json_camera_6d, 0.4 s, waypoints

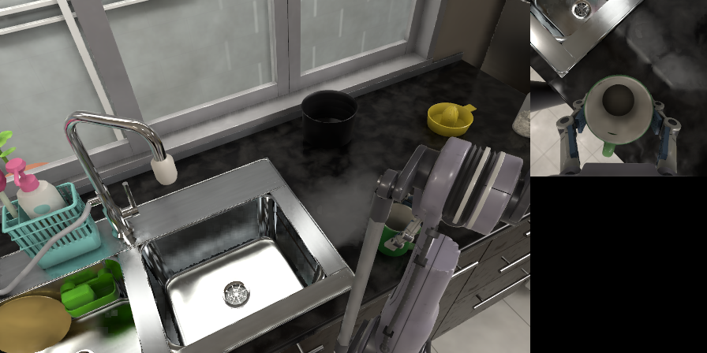R 282 113 846, -34 55 76, 33 -69 64, 78. Camera 1616, -6 -70 -71
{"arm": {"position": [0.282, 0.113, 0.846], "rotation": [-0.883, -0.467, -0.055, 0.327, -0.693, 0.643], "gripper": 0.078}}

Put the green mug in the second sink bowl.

{"arm": {"position": [0.282, 0.113, 0.846], "rotation": [-0.883, -0.467, -0.054, 0.327, -0.691, 0.644], "gripper": 0.068}}
